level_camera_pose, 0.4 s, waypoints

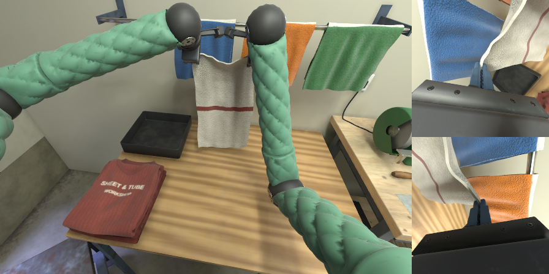R 160 219 656, 12 58 81, 8 -82 57, 3. L -30 219 684, 12 58 81, -8 82 -57, 3. Base. Head 0 41. Camera 1508, 0 66 75, 100 0 0
R540555414512558581508418557003 L492555421512558581492582443003 B500500500 E500500

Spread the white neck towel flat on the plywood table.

R545558416512562578508422561000 L498558423511561578491579439000 E501500
